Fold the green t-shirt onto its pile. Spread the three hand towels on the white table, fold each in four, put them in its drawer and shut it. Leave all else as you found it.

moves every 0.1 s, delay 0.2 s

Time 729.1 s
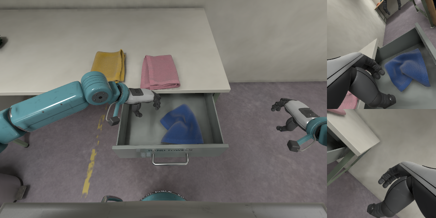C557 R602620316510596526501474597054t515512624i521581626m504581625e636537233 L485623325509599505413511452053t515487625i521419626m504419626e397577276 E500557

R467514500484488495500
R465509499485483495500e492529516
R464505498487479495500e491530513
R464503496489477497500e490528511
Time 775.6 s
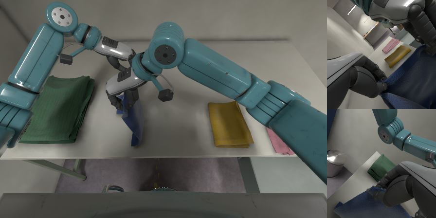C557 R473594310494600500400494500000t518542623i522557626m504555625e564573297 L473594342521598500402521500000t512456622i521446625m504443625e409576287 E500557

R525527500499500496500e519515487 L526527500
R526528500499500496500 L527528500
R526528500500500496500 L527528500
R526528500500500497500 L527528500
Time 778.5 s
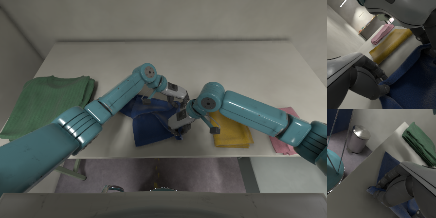C557 R517640310518598499402518499000t518541623i522557626m504555625e593585278 L516640343516599500401516499012t515466624i522439625m504439625e446586287 E500557

L500496500500499502500t499504500i501495500m500495500
L500493501500499502500t499500500i501498500m500498500
L499488501500499502500t500505500i500494500m500494500
L498485501500498501500t500501500i500499500m500498500
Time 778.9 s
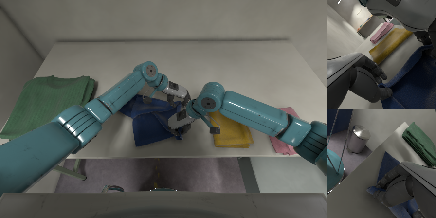C557 R517640310518598499402518499000t518541623i522557626m504555625e593585278 L516638343513599500401513499023t515473625i521434626m504435625e446585288 E500557

L497484501500498501500t500506500i500494500m500494500
L496484500499498501500t500501500i500499500m500499500
L493485499499494502500t500505500i500496500m500496500
L489486499500490502500t500501500i500499500m500499500
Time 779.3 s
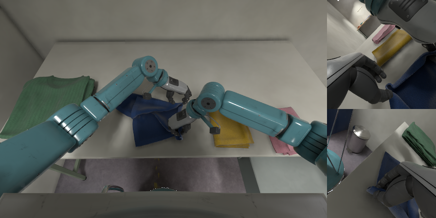C557 R517640310518598499402518499000t518541623i522557626m504555625e593585278 L515632343511599501401511496032t515477625i521429625m504429625e444584289 E500557

L484487497500488501500t500503500i500497500m500497500
L479487496499488501500i500499500m500499500
L475487494499488501500t500502500i500498500m500498500
L472487493499488501500
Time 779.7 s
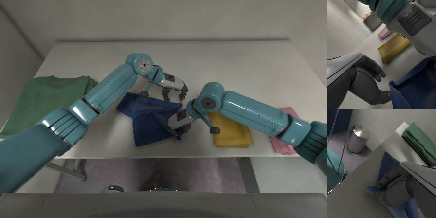C557 R517640310518598499402518499000t518541623i522557626m504555625e593585278 L510626343509600502402509482037t515479625i521427626m504427625e437586287 E500557

L471489492499488501500t500501500
L472490492500488502500t500502500i500499500m500499500
L475493491500488502500
L477496490499488501500
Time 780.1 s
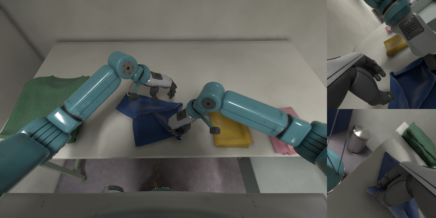C557 R517640310518598499402518499000t518541623i522557626m504555625e593585278 L498621340507600502407507465040t515480625i521426626m504426625e425589282 E500557

L480500486499487501500
L482504482499487502500
L483507476499487502500
L483510472498486501500
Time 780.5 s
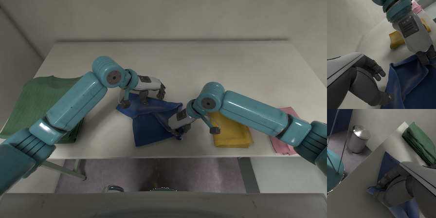C557 R517640310518598499402518499000t518541623i522557626m504555625e593585278 L488620334504600503415505448042t515482625i521425626m504425625e416592276 E500557

L483513468498486501500
L484514467499487501500
L487515469499487501500
L489515472499486501500
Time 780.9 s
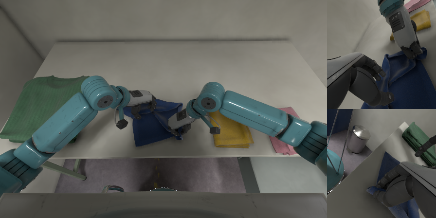C557 R517640310518598499402518499000t518541623i522557626m504555625e593585278 L482623324502600501425503433042t515482625i521425626m504425625e409597264 E500557

L492515478499486501500
L495514484499487502500
L499514491499492501500
L501513496499496501500
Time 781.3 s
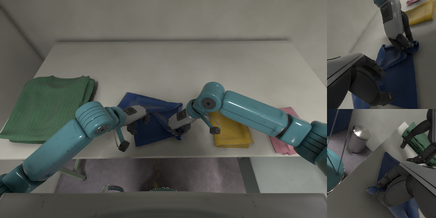C557 R517640310518598499402518499000t518541623i522557626m504555625e593585278 L477630311501600501442501418042t515482625i521425626m504425625e406601250 E500557

L501513498
L502513498500499500500
L502511499
L502508499500498500500
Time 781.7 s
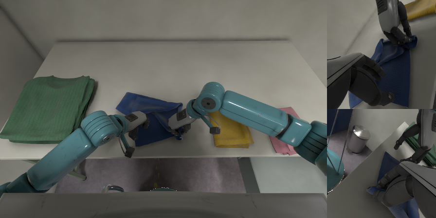C557 R517640310518598499402518499000t518541623i522557626m504555625e593585278 L477636309500600500448500415042t515482625i521425626m504425625e408603246 E500557

hold
hold
L500500500
hold
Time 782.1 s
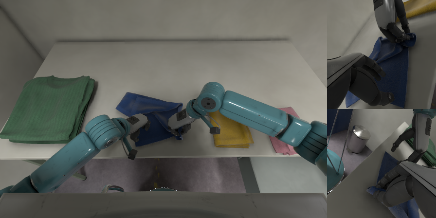C557 R517640310518598499402518499000t518541623i522557626m504555625e593585278 L478639309500600500449500414042t515482625i521425626m504425625e409604244 E500557

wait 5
L501503500
L501506500
L500508500
L500510500
L500511500
L501510500
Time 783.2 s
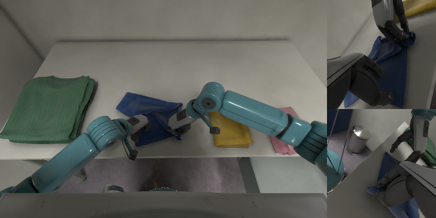C557 R517640310518598499402518499000t518541623i522557626m504555625e593585278 L478641309500600500449500414042t515482625i521425626m504425625e409604243 E500557

L501510500
L500509500
L500508501
L500506501
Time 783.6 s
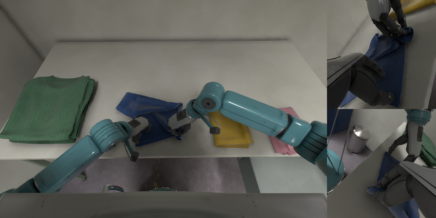C557 R517640310518598499402518499000t518541623i522557626m504555625e593585278 L478645309500600500449500414042t515482625i521425626m504425625e410604242 E500557

hold
hold
Lt501499499m500499500
Li500499500
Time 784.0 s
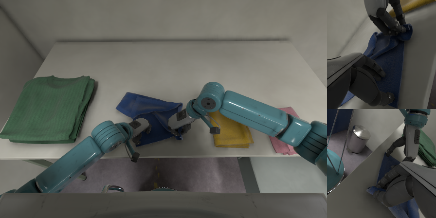C557 R517640310518598499402518500000t518541623i522557626m504555625e593585278 L478647309500600500449500414042t515482625i521425625m504426625e410605242 E500557

Lt501498500i499500500
Lt500494500i500503500m500501500
Lt501489499i500507499m500503500
L499502499t501484497i500511498m500505499
Lt501486497i500510498m500506499
Lt500492498e497498502
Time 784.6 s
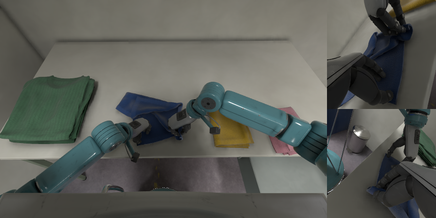C557 R517640310518598499402518499000t518541623i522557626m504555625e593585278 L478647309500600500449500414032t515475624i521430625m504427625e410605242 E500557

Lt500498500i500502500m500503500
L499501499t500502501
Lt500504502i500499501m500501501
Lt500502501i500501501m500501501
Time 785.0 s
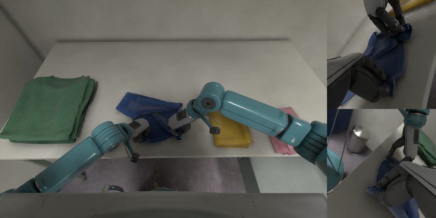C557 R517640311518598499402518500000t518541623i522557626m504555625e593585278 L478648309500600500449500414016t516465622i521437624m504433624e409604242 E500557

hold
Lt500496499i500503499m500503500
L499502499i500503499
Lt500492498i500506498m500504499
L499501499t501490497i500507498m500504499
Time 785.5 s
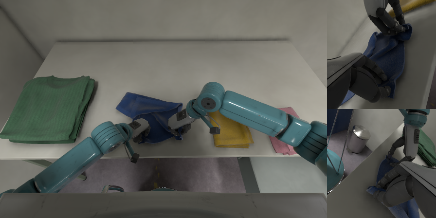C557 R517640310518598499402518499000t518541623i522557626m504555625e593585278 L478648309500600500449500414015t516466623i521438624m504435624e409604242 E500557

L499501499t501489497i499508498m500505499
L499501499t501487495i499509497m501505499
L499501499t502484493i499512496m501506498
Lt502483493i500513496m500507498
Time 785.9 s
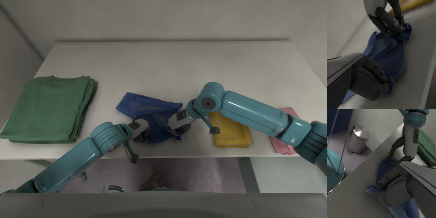C557 R517640310518598499402518499000t518541623i522557626m504555625e593585278 L478648309500600500449500414005t516460621i521442623m504439623e409604242 E500557

L499501499t503481492i500514495m500507498
Lt503479491i499515494m500508498
Lt502480491
L500501499t502479491i499516494m500509497
hold
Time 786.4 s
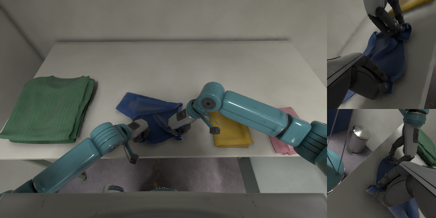C557 R517640310518598499402518499000t518541623i522557626m504555625e593585278 L477648308500600500449500414000t516458621i521444624m504441624e408604241 E500557

L499502499t502481492
Lt503486493i498513494m501505498
Lt504485492i497514493m501506498
L500501499t504484492i497515493
hold
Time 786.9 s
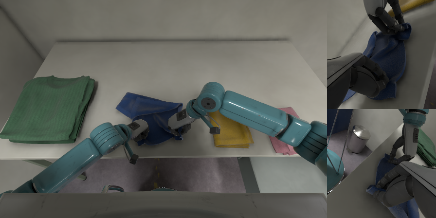C557 R517640310518598499402518499000t518541623i522557626m504555625e593585278 L477648308500600500449500414000t515450619i523448623m504447622e408604241 E500557

Li500517492
Lt505483491m500506497
Li500518492
hold
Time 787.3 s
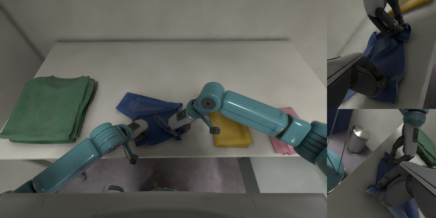C557 R517640311518598499402518499000t518541623i522557626m504555625e593585278 L477648308500600500449500414000t513450619i519446624m504447623e408604241 E500557

Lm501507497
Lt502510505i501498501m500498502
Lt502507505i501501501m500501502
Li501502501m500502502
Lt502503503i500504500m500504501
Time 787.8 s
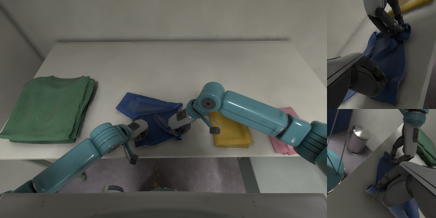C557 R517640311518598499402518499000t518541623i522557626m504555625e593585278 L477648308500600500449500414000t513452621i521446625m504447624e408604241 E500557

L499502499t502508503i500499500m500496500
L499498498500498500500t502513502i500496499m500494499
L499494498501495500500t502512502i500499499m501496499
L500491499501494499500t501509500i500495499m501494500
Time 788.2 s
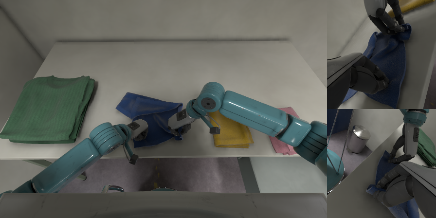C557 R517640310518598499402518499000t518541623i522557626m504555625e593585278 L477647308500600500449500414000t514454623i521446626m504447625e408604241 E500557

L500490499501494499500t500502500i500497500m500498500
L500493498501493500500t500503499i500495500m500496500
L500497497501491500500t500502500
L499499497501490500500t500505500i500495500m500495500
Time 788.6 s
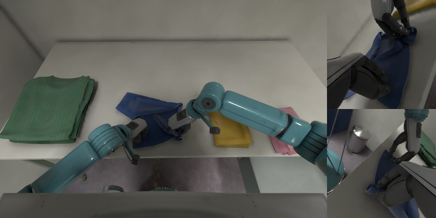C557 R517640310518598499402518499000t518541623i522557626m504555625e593585278 L477644307501600502457502410009t515465625i521442625m504441625e409605239 E500557

L499499498501491500500t500503500i500497500m500497500
L499499498501491500500t500505500i500495500m500495500
L498499498502490500500t500502500i500497500m500497500
L499499497502490500500t500506500i500495500m500494500
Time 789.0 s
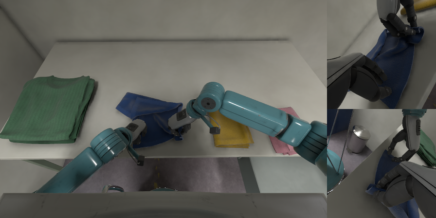C557 R517640310518598499402518499000t518541623i522557626m504555625e593585278 L477643306501600503470503405017t515469624i521437625m504437625e413607235 E500557

L499500497501491500500t500503500i500497500m500497500
L499500497501491499500t500506500i500494500m500495500
L499499498501491500500t500502500i500498500m500498500
L499499497501491500500t500506500i500494500m500494500
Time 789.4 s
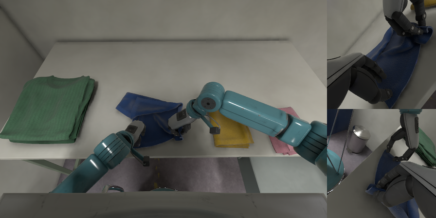C557 R517640310518598499402518499000t518541623i522557626m504555625e593585278 L476643305501600505483505402027t515474624i521432625m504432625e417608231 E500557

L499500497501491500500t500503500i500498500m500498500
L499502497501491500500t500505500i500496500m500496500
L499504498501491500500
L500505498501491500500t500503500i500497500m500497500
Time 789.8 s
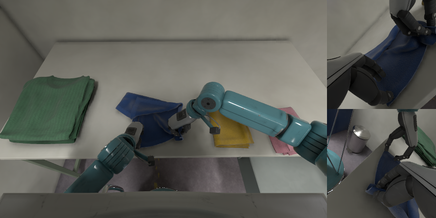C557 R517640310518598499402518499000t518541623i522557626m504555625e593585278 L475643304501600507495507400037t515479624i521427625m504427625e421609227 E500557

L500505497501492500500
L500506498
L500508499
L499509500
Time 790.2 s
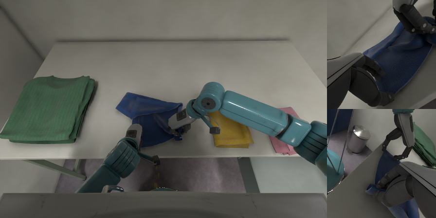C557 R517640310518598499402518499000t518541623i522557626m504555625e593585278 L475645303500600508509508401043t515482624i521424625m504424625e426610223 E500557

L499508500
hold
L500503500
Lt501501500
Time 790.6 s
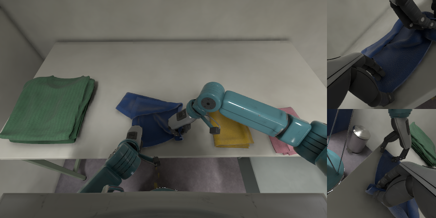C557 R517640311518598499402518499000t518541623i522557626m504555625e593585278 L475647303500600508509508401044t515482624i521424625m504424625e426610223 E500557

hold
Lt501498500i500502500m500502500
L500503501t501494500i500503500
L500503501501499501500t502486498i499508499m500504499
L499503502t503475494i499514497m500507498
L499502502502500500500t503469490i499518495m500510497
L500501502t502478492i500515496m500510498e496500502
